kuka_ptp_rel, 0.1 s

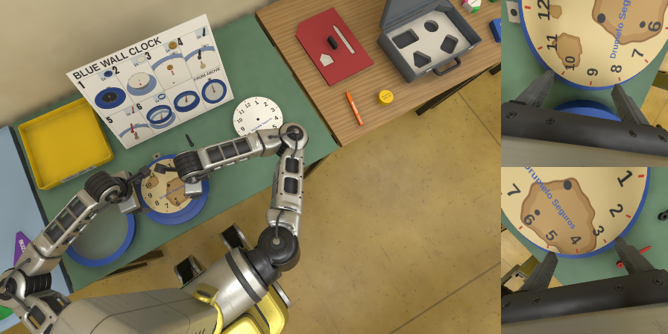R joints 69 46 -66 127 -98 100 15, 349 -141 68, 5 8 -99, 88 -48 1, 90. L joints 83 21 -81 100 -93 93 -24, 409 19 69, -2 -9 -100, -98 20 1, 90. Torso joints 317. Base. Camera 110 -181 961, 19 -14 -97, -59 -81 0

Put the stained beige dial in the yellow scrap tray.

R: PTP_REL {A1 0.03, A2 0.04, A3 0.03, A4 0.19, A5 0.02, A6 0.03, A7 0.14}
R: GRIP(89.4)
L: PTP_REL {A1 0.04, A2 0.04, A3 0.02, A4 0.21, A5 0.00, A6 0.02, A7 0.16}
L: GRIP(89.9)
SET_base({forward 16.7, left 0.0, turn_left 0.02})
